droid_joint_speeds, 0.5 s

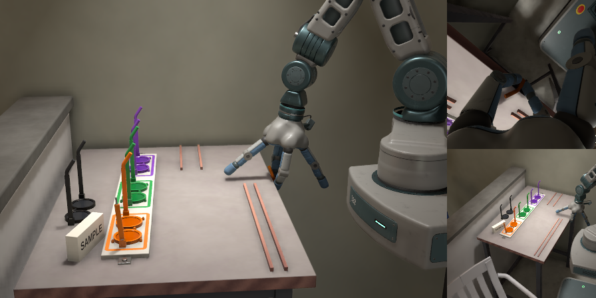R joints 122 -85 18 138 -5 15 -117, 235 -303 -8, 18 -3 -98, 14 99 0, 5, tips 0 -12 158, 118 0 143, 0 12 158, -118 0 143. Torso joints 545. Base. Camera 658 936 494, -22 -93 -31, -97 23 0

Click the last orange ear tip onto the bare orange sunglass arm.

[-0.21, 0.06, -0.28, -0.19, 0.11, 0.64, 0.19, 1.00, 0.000, 0.000, 0.000, 0.000, 0.000, 0.000, 0.000, 0.000, 0.000, 0.000, 0.000, 0.000, 0.000, 0.000, 0.000, 0.000]
